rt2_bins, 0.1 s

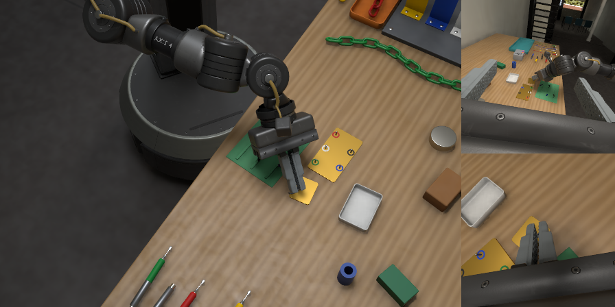R 789 -62 916, 71 0 -71, 0 -100 0, 5. L 531 251 1187, 67 -74 -7, -74 -67 -7, 110. Camera 1213 -352 1869, -48 18 -86, 38 93 -1

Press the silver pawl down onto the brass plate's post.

0 128 128 127 128 128 128 238 128 128 128 128 128 128 0
